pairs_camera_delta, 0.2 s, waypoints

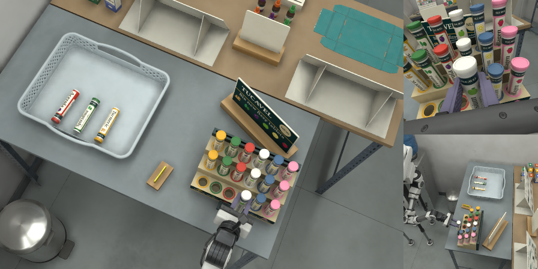R 135 209 1490, 39 -60 70, 89 44 -11, 28. Base. Camera 2494, 7 -37 -93

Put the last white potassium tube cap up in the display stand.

position x=+9 y=-15 z=+19 rotation rx=-1.2 ry=+0.1 rz=+0.4 grip=-28 | base forward=+0 left=+0 turn_left=+0.0
